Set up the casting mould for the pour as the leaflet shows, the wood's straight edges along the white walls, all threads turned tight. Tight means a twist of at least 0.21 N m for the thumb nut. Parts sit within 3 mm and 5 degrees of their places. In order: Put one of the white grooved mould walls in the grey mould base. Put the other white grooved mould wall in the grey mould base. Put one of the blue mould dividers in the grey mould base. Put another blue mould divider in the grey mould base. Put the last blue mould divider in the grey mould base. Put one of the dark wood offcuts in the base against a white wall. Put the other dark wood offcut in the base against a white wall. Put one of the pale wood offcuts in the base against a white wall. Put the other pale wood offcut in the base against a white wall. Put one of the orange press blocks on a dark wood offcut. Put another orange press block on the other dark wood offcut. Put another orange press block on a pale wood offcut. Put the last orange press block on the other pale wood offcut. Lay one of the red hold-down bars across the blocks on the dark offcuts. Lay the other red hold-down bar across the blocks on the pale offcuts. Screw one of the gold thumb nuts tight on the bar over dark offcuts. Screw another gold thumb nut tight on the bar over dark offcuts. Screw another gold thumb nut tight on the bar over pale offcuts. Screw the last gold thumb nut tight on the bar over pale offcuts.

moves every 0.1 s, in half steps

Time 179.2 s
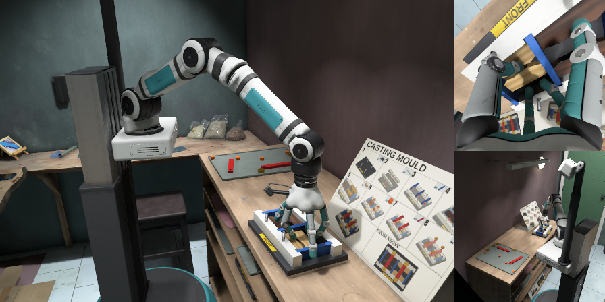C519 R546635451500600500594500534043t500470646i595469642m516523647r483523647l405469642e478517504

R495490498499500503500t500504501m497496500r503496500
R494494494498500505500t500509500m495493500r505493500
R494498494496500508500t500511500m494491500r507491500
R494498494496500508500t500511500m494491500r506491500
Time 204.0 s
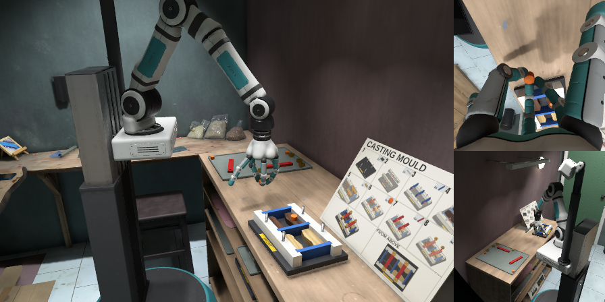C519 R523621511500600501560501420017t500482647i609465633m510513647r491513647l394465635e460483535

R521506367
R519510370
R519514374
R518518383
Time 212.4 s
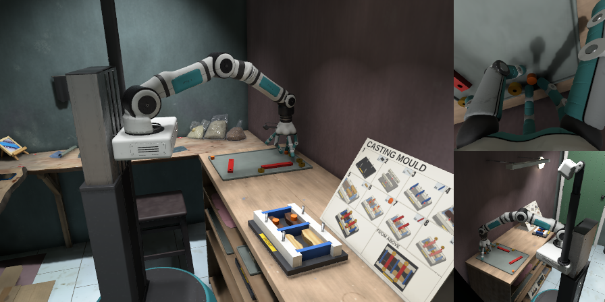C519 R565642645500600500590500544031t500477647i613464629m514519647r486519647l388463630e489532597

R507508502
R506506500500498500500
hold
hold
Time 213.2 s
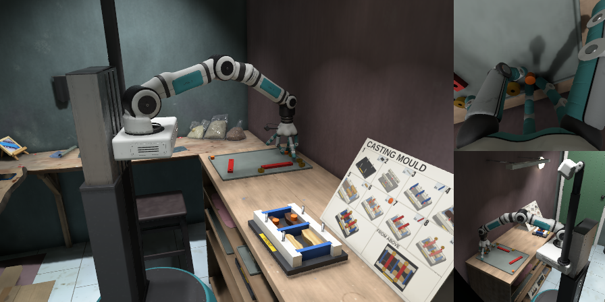C519 R566644646500600500589500545021t500482647i613464629m511515647r489514647l388463630e489534597

Rt500505500m496496500r504495499
Rt500505500m496495500r504495500
Rt500501499m499498499r501499499
Rt500502498i497501502m499498498r501498498l501500501
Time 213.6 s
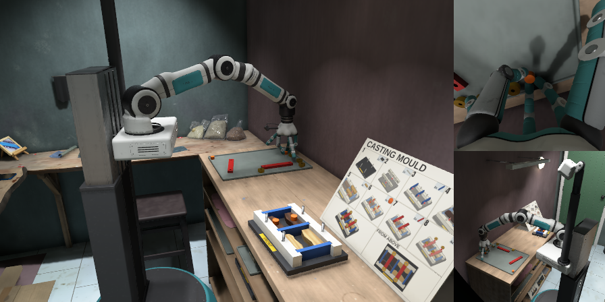C519 R566643646500600500589500545017t500483647i612464629m510513648r491512648l388463630e489534597

Ri496501504l502501502
Ri496501504l503501502
Ri496501504r501499499l503501502
Ri499500501
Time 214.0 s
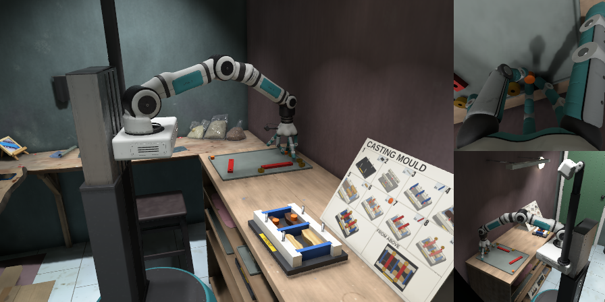C519 R566644646500600500589500545017t500483647i608465634m510514647r491512647l391465633e489534597

Rl503501503
R499494496
R497472484
R494448466l501500500
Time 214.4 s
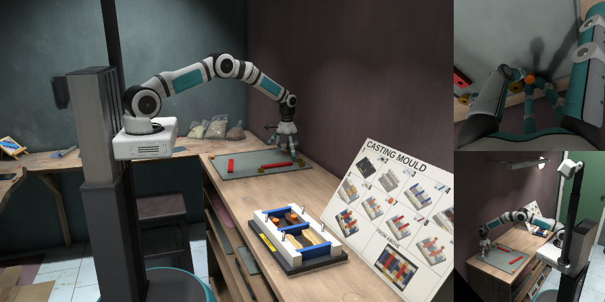C519 R566640644500600500589500545017t500483647i609464633m510514647r491513647l394465635e489532597

R490440429500498500500l498499498
R485450397500496500500l499500499
R485460380500490500500l501500501
R483468374500486500500
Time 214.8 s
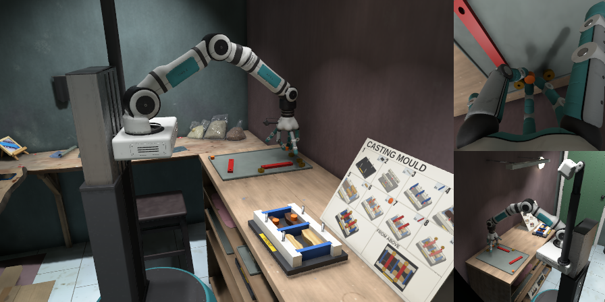C519 R563630621500600500587499550017t500483647i609464633m510514647r491513647l393465635e485514586

R483474374498482501500
R483478374498480501500
R482480373498480501500l499500499
R481482371498478501500
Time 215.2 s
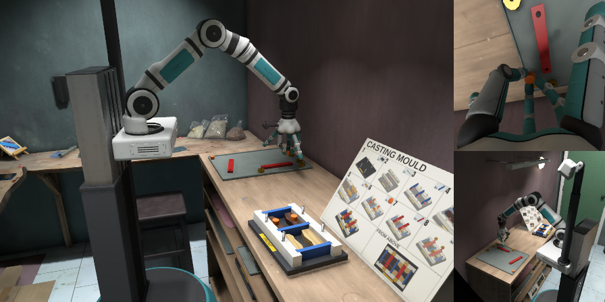C519 R559626594500600500578500562017t500483647i609464633m510514647r491513647l394465635e482502572

R482486373500478500500
R484488372500476500500l501500500
R484488372498476501500
R482488373498476501500
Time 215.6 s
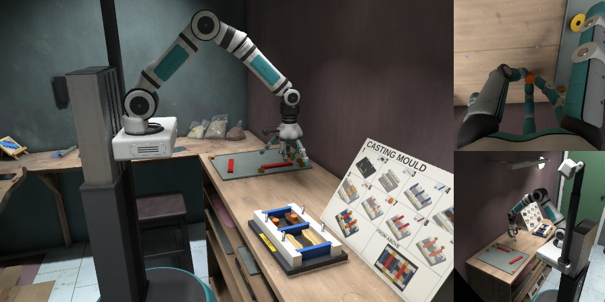C519 R555623566500600501566499575017t500483647i609464633m510514647r491513647l395466635e478495559

R482490373498474501500
R481492371498474501500
R484492372498474501500
R482494373498474501500
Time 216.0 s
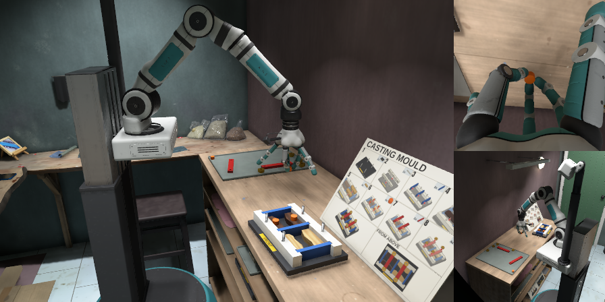C519 R552622541500600501551499586017t500483647i609464633m510514647r491513647l395466635e475492547

R482494373498474501500
R482496373497474499500
R484498372499474498500
R482498373500476500500
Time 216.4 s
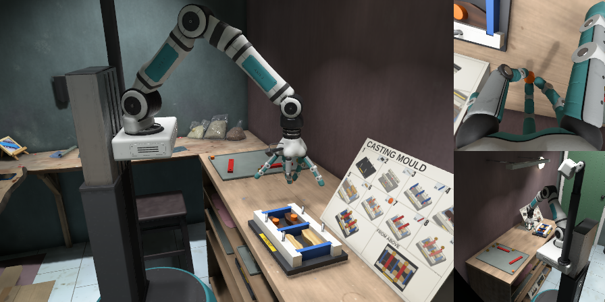C519 R547621510500600501531499595016t500484646i609464633m510513647r491512646l395465635e473493535

R482498373498476501500m498499499
R483500374498476501500
R483502374498478501500
R482504373497480499500
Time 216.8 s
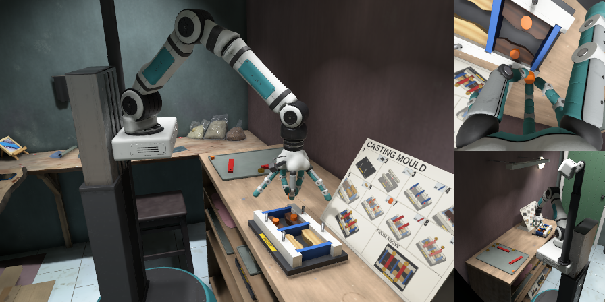C519 R543622482500600501514499599017t500484646i609464633m510514647r491513647l395465635e473497522

R482506373497480499500
R483508374498482501500
R483512381498484501500
R484516389499486498500
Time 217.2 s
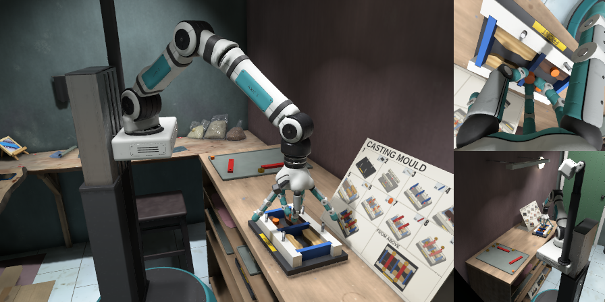C519 R540625454500600501500499600017t500484646i609464633m510514647r490513647l395465635e473505509

R488524417499492498500
R492528448
R496518476
hold
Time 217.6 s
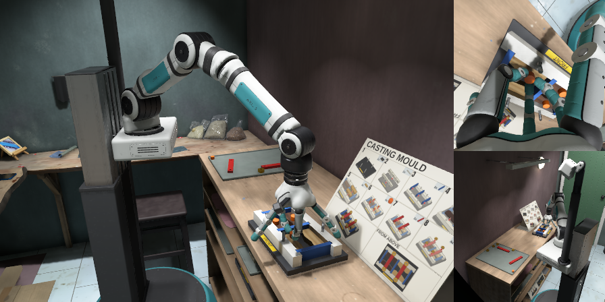C519 R538630444500600501498499600017t500484646i609464633m510514647r490513647l395465635e473513501

hold
hold
hold
hold
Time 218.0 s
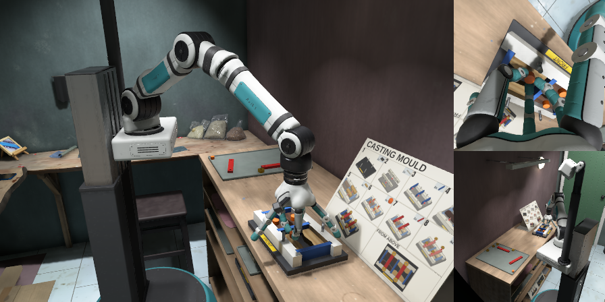C519 R538629444500600500498500600017t500484646i609464633m510514647r490513647l395465635e473513502

R499498504
hold
hold
R497498503
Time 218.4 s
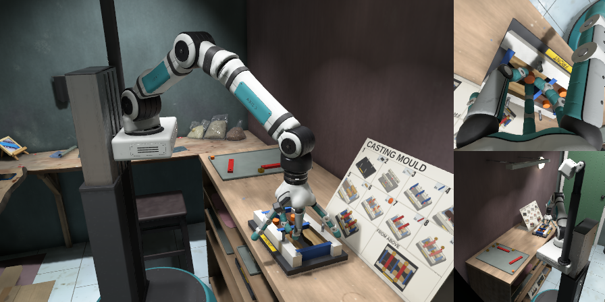C519 R538630444500600500498500600017t500484646i609464633m510514647r490513647l395465635e474513502

hold
hold
hold
R499502503
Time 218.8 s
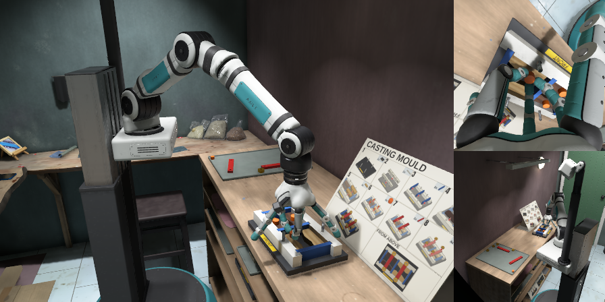C519 R538630444500600500498500600017t500484646i609464633m510514647r490513647l395465635e473513502

R499510503
R498516501498498501500
R498518501
R499518503500500500500
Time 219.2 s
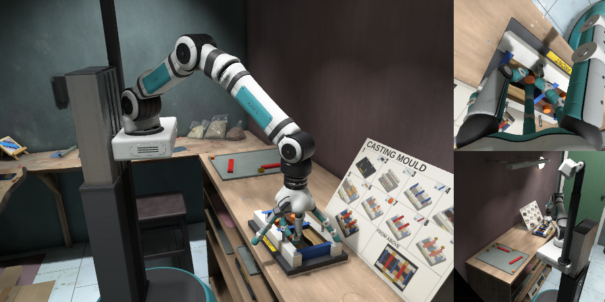C519 R538634444500600500497500600017t500484646i609464633m510514647r490513647l395465635e474514501

R499510503
hold
hold
Rm499498499
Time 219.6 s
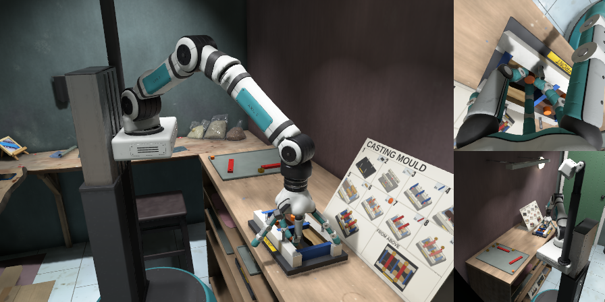C519 R538635445500600500497500600017t500484646i609464633m509514647r491513647l395465635e475515501

Rt500501500m500499500r501500500
Rt500499500m500501500r500501500
Rm500501500r499501500
Rt500499500m501501500
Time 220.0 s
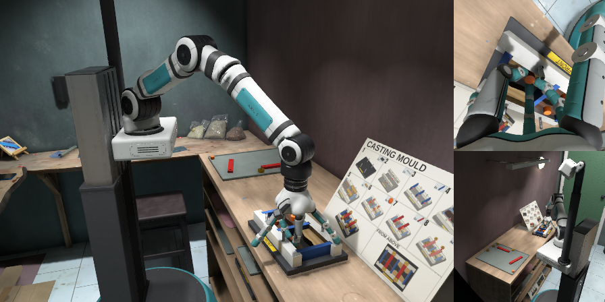C519 R538635445500600500497500600019t500482647i609464633m510515647r490514647l395465635e475515501

Rt500499500m501501500r499501500
Rt500499500m501501500
Rr499501500l499500499
R496490501i502499498r499501500l495499497
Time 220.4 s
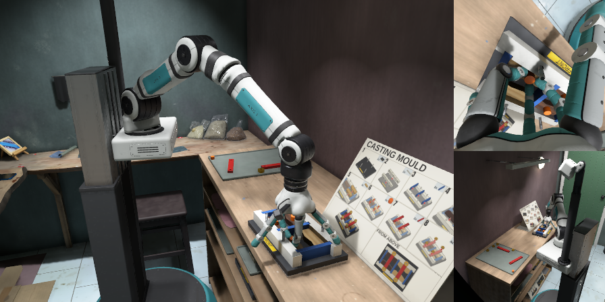C519 R538635445500600500497500600021t500482647i609464633m511515647r489514647l395465635e475515501

R496464501i503499497l495499496
R495440510t500499500i503499497m501501500r499502500l495499496
R480442552t500496500i504499496m503503500r498504500l498499498
R465458598500498500500t500496500l498499498
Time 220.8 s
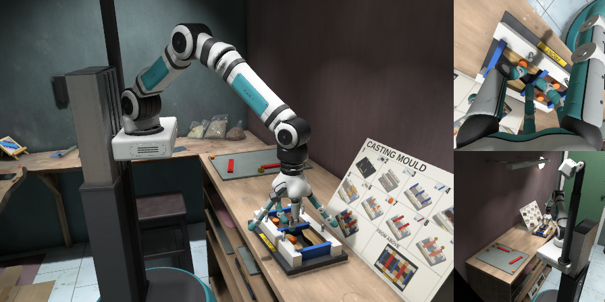C519 R536624452500600500497500600026t500479647i609464632m512517647r488517647l391465633e472507505

R458472619500492500500
R456482622500484500500r499501500l496499496
R456490622501476502500i503499497l496499496
R455494624503472501500
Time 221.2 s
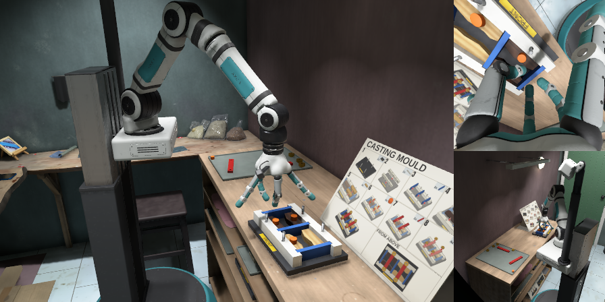C519 R527621479500600499483501599030t500477647i610464632m514519647r487519647l390464632e464491520

R455496624503470501500
R454496622500468500500
R456498622500466500500
R456498622503464501500
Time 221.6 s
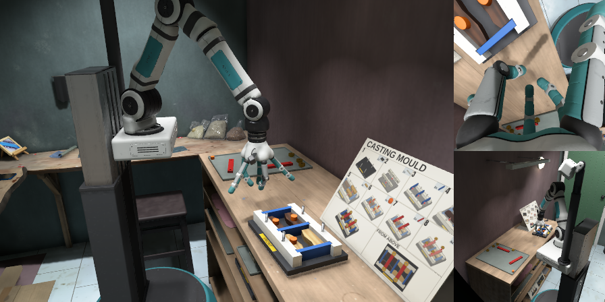C519 R518621506500600499459501591030t500477647i610464632m514519647r487519647l390465632e457482533

R456500622503462501500
R456502622502462499500
R454502622503462501500
R454504621503460501500
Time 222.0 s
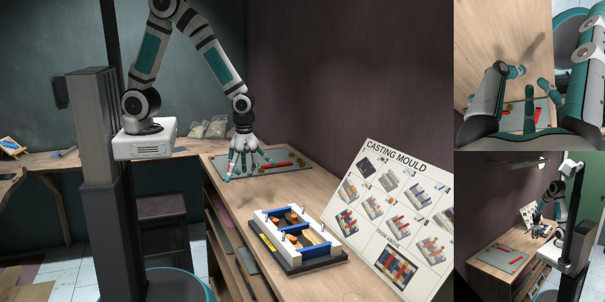C519 R508621534500600499434501576030t500477647i610464632m514519647r487519647l390465632e450477544

R456504620502458499500
R458504621502458499500
R458506621503460501500
R456508622503460501500
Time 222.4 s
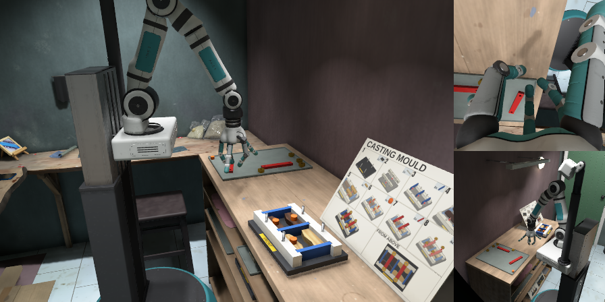C519 R499623561500600499414501552030t500477647i610464632m514519647r487519647l390465632e445475554

R456508622503460501500
R458508621503460501500
R458510621503462501500
R458512621503464501500
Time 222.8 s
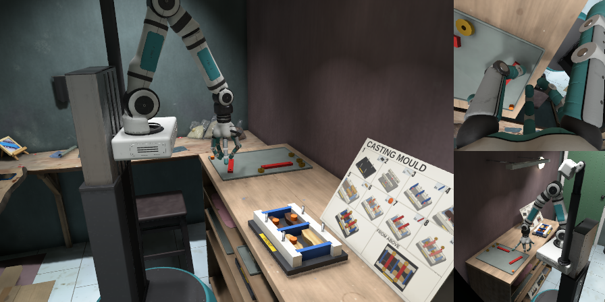C519 R490625587500600498403501524030t500477647i610464632m514519647r487519647l390465632e443475563

R459514623503464501500
R459516623504466501500
R458518621504468501500
R458520619503470501500
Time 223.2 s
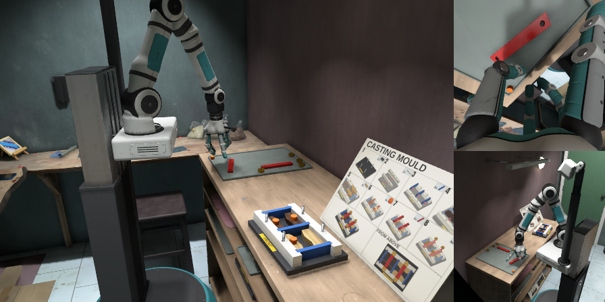C519 R483629611501600499400501501030t500477647i610464632m514519647r487519647l390465632e444478576

R459524617503474501500
R462530609503478501500
R474538582503486501500
R484538550
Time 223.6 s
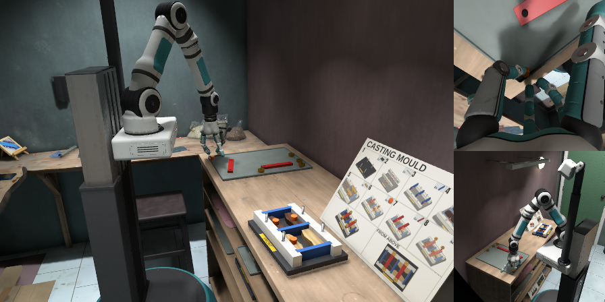C519 R475637635500600499401500484030t500477647i610464632m514519647r487519647l390465632e445485592

R494524524
R498508507
hold
hold
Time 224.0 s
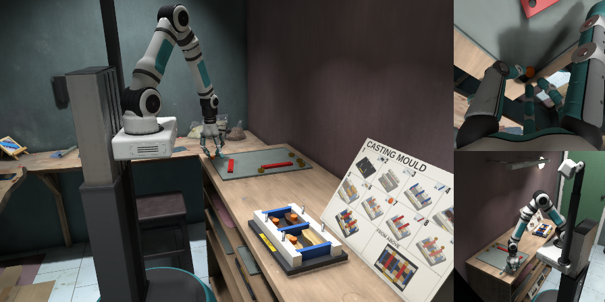C519 R474639637500600500401500484030t500477647i610464632m514519647r487519647l390465632e446487595

hold
hold
R499498496
hold
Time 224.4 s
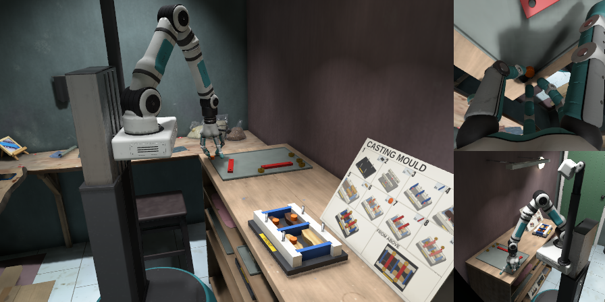C519 R474639637500600500401500484030t500477647i610464632m514519647r487519647l390465632e446487595

hold
hold
R501502497500508500500
R501504496500516500500
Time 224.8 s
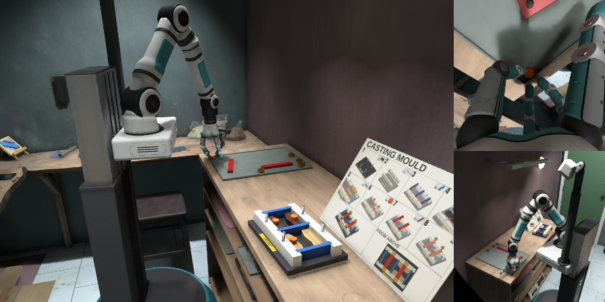C519 R474639636500600500401500489030t500477647i610464632m514519647r487519647l390465632e446487595

R501504496500520500500
R499506498500520500500
R499510498
R499514498
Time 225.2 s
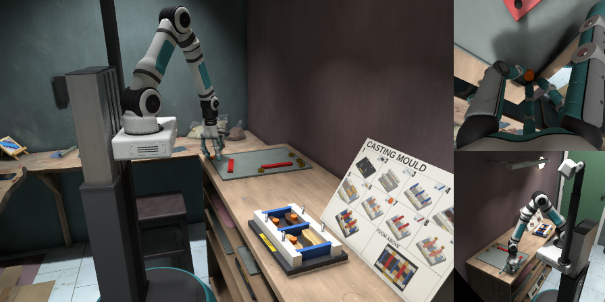C519 R474641636500600500400500499030t500477647i610464632m514519647r487519647l390465632e447488596

R509510501
R516502503
R518498502
R518498504
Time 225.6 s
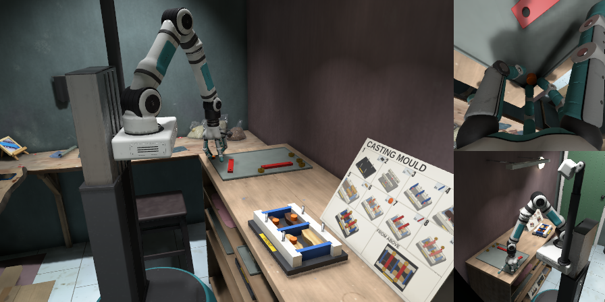C519 R478642637500600500400500499030t500477647i610464632m514518647r487519647l390465632e449490597

R518498504
R516500503
R504504499
R490506495
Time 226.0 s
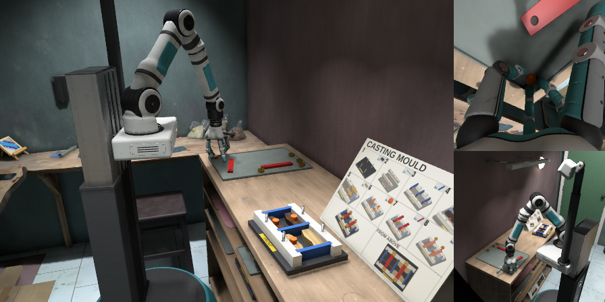C519 R480643638500600500400500499030t500477647i610464632m514518647r487519647l390465632e451491598

R490504495
hold
hold
Rt500502500m498498500r501499500
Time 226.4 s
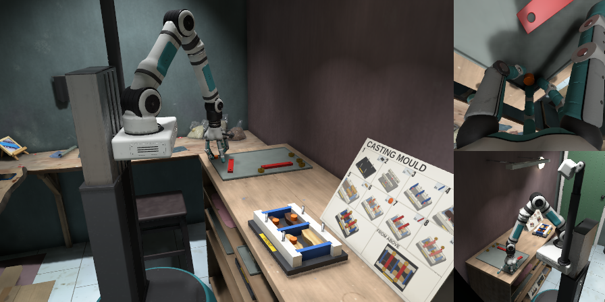C519 R479644637500600500400500499030t500477647i610464632m514518647r487519647l390465632e451491598

Rt500505500m497496500r503496500
Rt500505500m496495500
Rt500505500m496495500r503496500
Rt500505500m496495500r503496500
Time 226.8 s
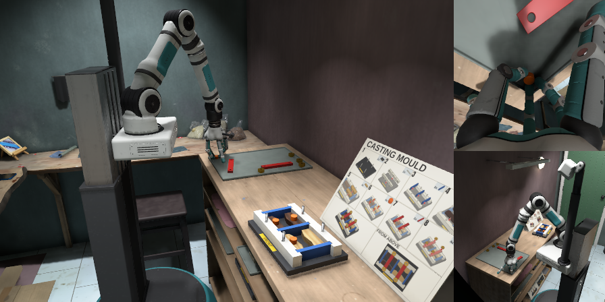C519 R479644637500600500400500499019t500483647i610464632m510514647r489515647l390465632e451491598

Rt500505500m496495500r503496500
Rt500501499m498498499r501499499l497499497
Rt500502498i502500498m498497497r502498498l498499498
Ri501500500l499500499
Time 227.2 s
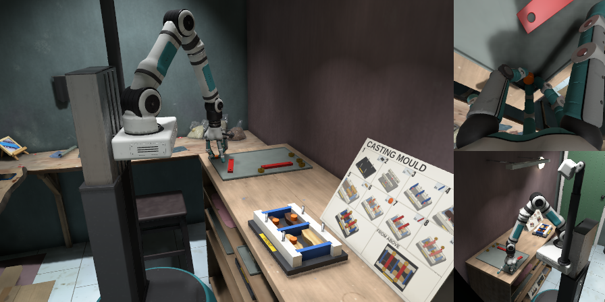C519 R479644637500600500400500499017t500483647i609465633m509512647r490514647l391465632e451491598

Rt500503498r501498499l500500499
Ri500500499m498498499
Ri498501502l499500499
Ri497501503
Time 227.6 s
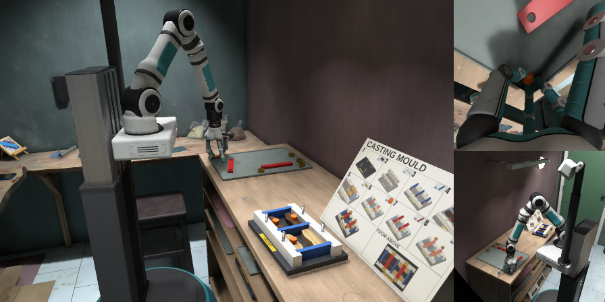C519 R479644637500600500400500499017t500484647i609465633m509513647r490514647l394466635e451491598

R499494496
R504472486i499500500
R510450469500502500500
R523444434500504500500
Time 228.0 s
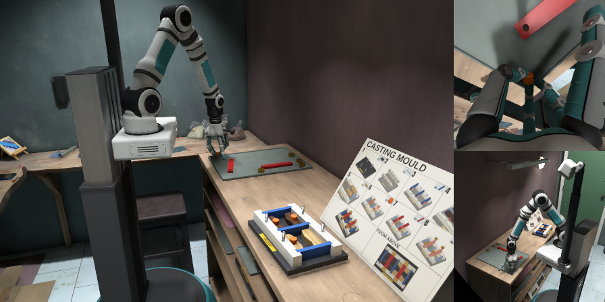C519 R481637633500600500400500500017t500484646i607465634m509513647r490514647l394466636e449487593

R538452404500504500500i499500501
R545462388500508500500
R546470386500512500500
R546476384497514499500
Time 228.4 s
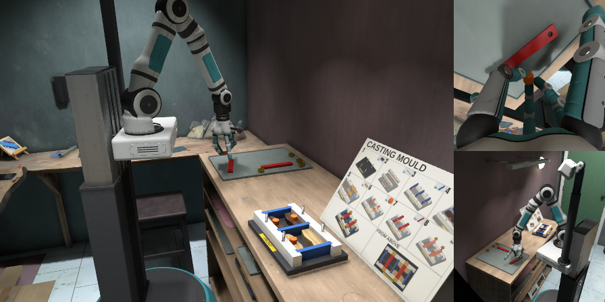C519 R491629609500600501400500507017t500484646i606465635m509513647r490514647l394466636e448480577

R547478381497516499500
R546482379497516499500
R546484379498518501500
R549486381498518501500
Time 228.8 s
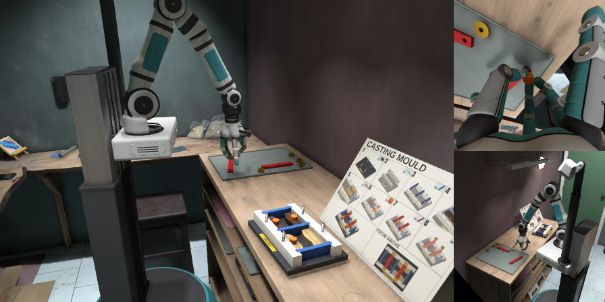C519 R499626586499600501402499519017t500484646i606465635m509513647r490514647l394466636e449477565

R549488381497518499500
R548490379497520499500
R548490379497522499500
R548492379497520499500
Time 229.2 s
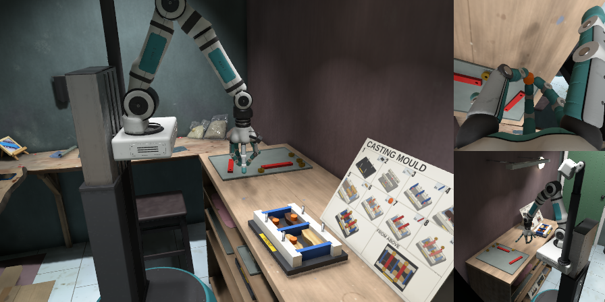C519 R511623557500600501406499535017t500484646i605465636m509513647r490514647l394466636e451477555

R548492379497520499500
R548494379497522499500
R548494379497522499500
R548496379498522501500
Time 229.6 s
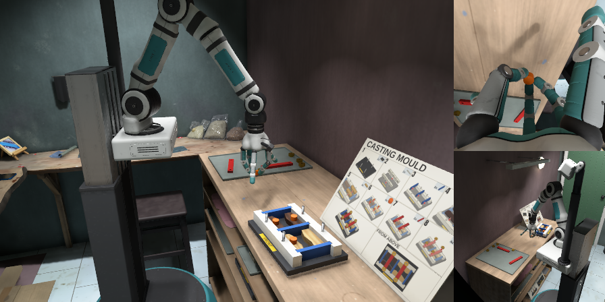C519 R520622534500600501412500548017t500484646i605465636m509513647r490514647l394466636e457480545

R548496379498520501500
R548498379497520499500
R547500381497520499500
R547500381497520499500
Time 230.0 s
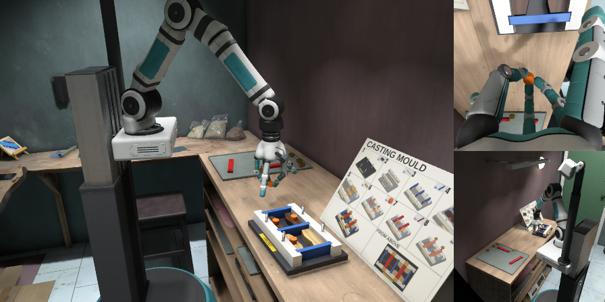C519 R531622504500600501422499563017t500484646i605465636m509513647r490514647l394466636e464486533

R549500381497520499500
R547502381500518500500
R547504381500518500500t500502499m499497498r502499498
R547506381497516499500
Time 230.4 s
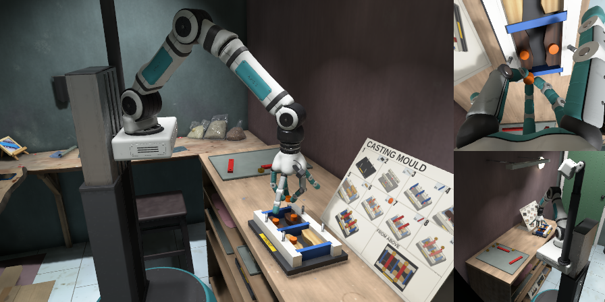C519 R542622477499600501432499573017t500483647i605465636m509512647r490514646l394466636e471497520

R546508384497514499500
R543514389497514499500
R540518397497512499500
R529524422499508498500
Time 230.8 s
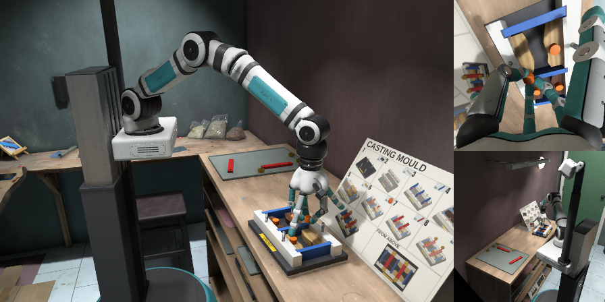C519 R550625456499600500438499579017t500483647i605465636m510512647r490514646l394466636e478513508

R519528451
R509518478
hold
R499498503
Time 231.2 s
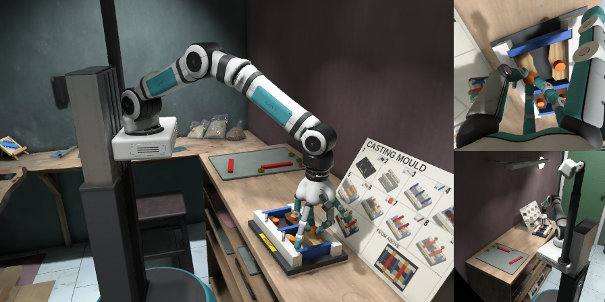C519 R553630449500600501439500580017t500483647i605465636m510512647r490514646l394466636e480520504

hold
R499498503t500503499m498498499r501498500
hold
R498496505
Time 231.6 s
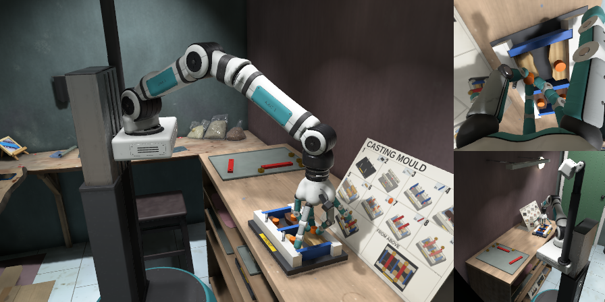C519 R553630449500600500439500580017t500484647i605465636m509512647r490514647l394466636e481520504

R498496505
hold
hold
hold
